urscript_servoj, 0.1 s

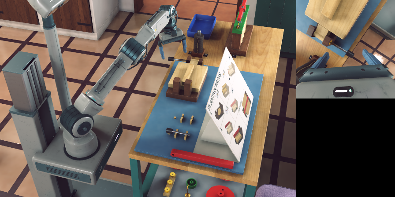R joints -56 54 39 48 -42 91 138, 321 605 87, 19 -12 -97, -80 -60 -8, 109. Torso joints 351. Base. Camera 813 -1171 1398, -26 71 -66, 95 31 -4
servoj([-0.9811, 0.9471, 0.6722, 0.8335, -0.7334, 1.5949, 2.4010])
rq_move(1)
set_torso([0.351])
set_base([0.000, 0.000, 0.0000])

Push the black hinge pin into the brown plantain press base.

servoj([-0.9645, 0.9356, 0.6606, 0.8373, -0.6833, 1.5714, 2.5487])
set_base([0.000, 0.000, -0.0005])
